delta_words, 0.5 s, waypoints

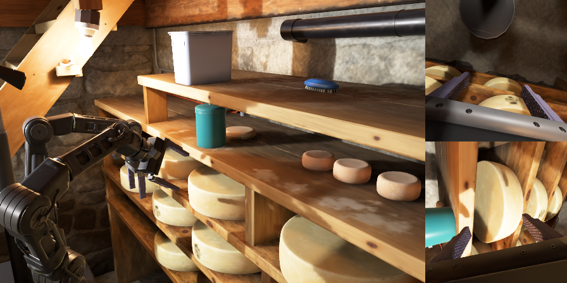R -119 432 1180, 62 60 50, -26 77 -59, 110. L -326 613 1450, 0 100 0, -52 0 86, 110. Camera 1751, -1 27 96, 100 3 0

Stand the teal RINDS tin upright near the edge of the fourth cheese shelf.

R left 1 up 66 away 23 tipnear 15 ccw 20 tipright 36 L right 0 tipaway 0
